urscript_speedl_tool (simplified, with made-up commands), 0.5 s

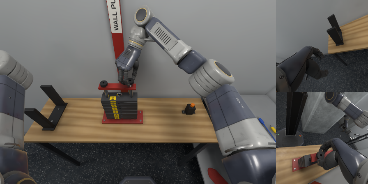R -34 346 383, 0 100 1, -64 1 -77, 24, tips 15 27 124, 24 67 125, 6 66 125, -10 42 56, -22 42 51. L -546 445 94, -1 100 1, 45 1 -89, 45, tips 15 -17 125, 23 -77 126, 6 -77 125, -10 -40 66, -21 -39 60. Base. Head 0 48. Camera 1421, 0 74 67, 100 0 0

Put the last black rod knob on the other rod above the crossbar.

right: speedl(in_tool([0.002, 0.001, 0.023, 0.00, 0.00, 0.00]), a=5)
right: rq_move(230)
right: set_thumb([0.000, 0.000, 0.000])
right: set_index([0.000, 0.000, 0.000])
right: set_middle([0.000, 0.000, 0.000])
right: set_ring([0.000, 0.000, 0.000])
right: set_little([0.000, 0.000, 0.000])
left: speedl(in_tool([0.000, 0.000, 0.000, 0.00, 0.00, 0.00]), a=5)
left: rq_move(136)
left: set_thumb([0.000, 0.000, 0.000])
left: set_index([0.000, 0.000, 0.000])
left: set_middle([0.000, 0.000, 0.000])
left: set_ring([0.000, 0.000, 0.000])
left: set_little([0.000, 0.000, 0.000])
set_base([0.000, 0.000, 0.000])
set_head([0.00, 0.00])
